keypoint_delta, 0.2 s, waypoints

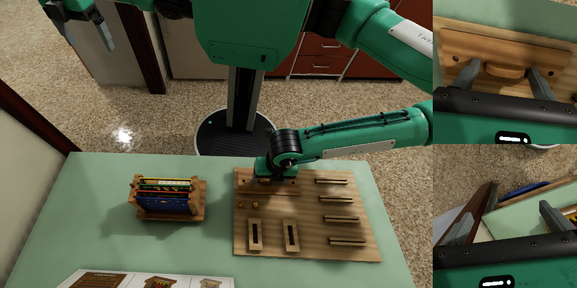R -347 320 528, 0 100 0, 97 0 -25, 110. L 156 627 252, 1 100 0, 100 -1 -5, 80. Base. Camera 656, -2 85 53, 100 2 0

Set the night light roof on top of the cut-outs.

R500500500499500500499500500 L501499501459500500536499496 B500500500
